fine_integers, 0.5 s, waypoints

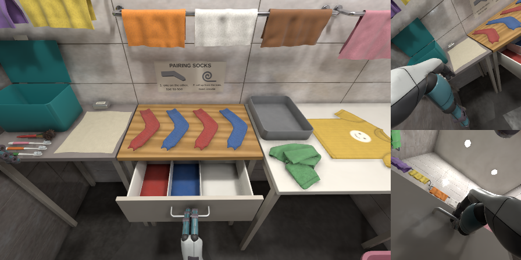R 489 16 756, 100 -1 -4, 4 0 100, 0, tips 21 50 152, 32 61 153, 7 61 151. L 495 582 974, 0 0 -100, -100 0 0, 119, tips 21 14 152, 30 -130 154, 6 -130 154. Base. Head 0 42. Camera 215 0 1416, 74 0 -67, 0 -100 0
48883,1648,75633,12434,12294,11878,0,2130,4969,15212,3190,6107,15349,668,6072,15105,49545,58248,97360,22211,-22211,-10,11900,2140,1356,15193,2993,-12963,15359,579,-13013,15448,0,0,0,-3,7313

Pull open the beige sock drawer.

47328,1742,75941,12422,12295,11880,0,2481,7533,14130,2877,4540,14550,685,5870,15018,49466,58264,97394,22213,-22216,-1,11900,2141,1349,15195,2993,-12957,15361,579,-13008,15449,25,-6,1,0,7313
